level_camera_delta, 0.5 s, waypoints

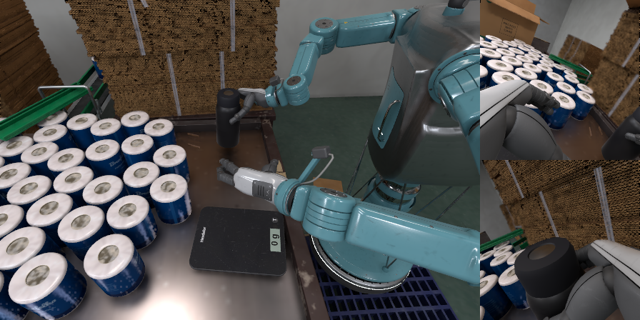R -36 420 666, -75 49 -44, -51 0 86, 67, tips 13 7 124, 20 88 125, 4 90 125. L 26 385 403, -6 41 91, 100 0 6, 96, tips 15 12 123, 21 -106 124, 4 -106 125. Camera 565, 1 68 73, 100 -1 0

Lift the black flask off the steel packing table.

R529457403500464500485t505542491i500470496m501483498 L500500500
